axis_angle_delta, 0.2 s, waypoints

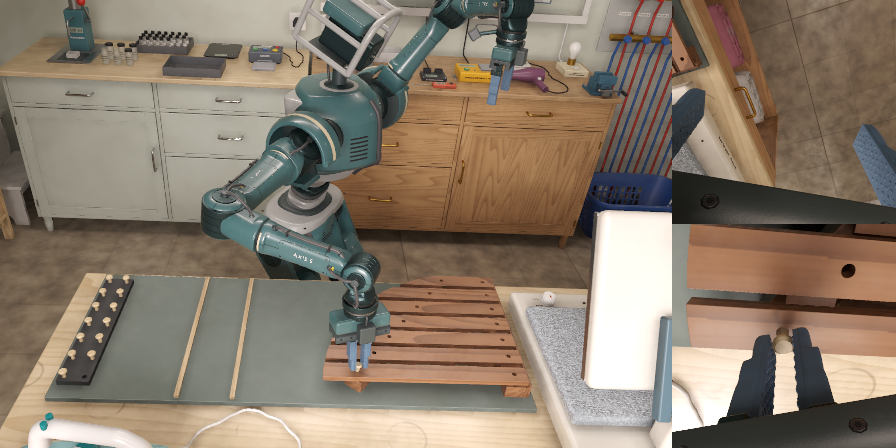R 386 -533 77, 10 -10 -99, 68 74 0, 15. L 414 118 451, 1 0 -100, 0 100 0, 110. Base. Camera 708 -1306 952, -38 75 -55, 87 48 5

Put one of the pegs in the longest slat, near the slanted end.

right position: 0.0 0.0 -0.6; rotation: 0.32 0.42 0.85 0.1; gripper: 2.5
left position: 0.1 -0.2 0.0; rotation: 0.13 0.99 -0.01 0.3
base: 0.0 0.0 0.0
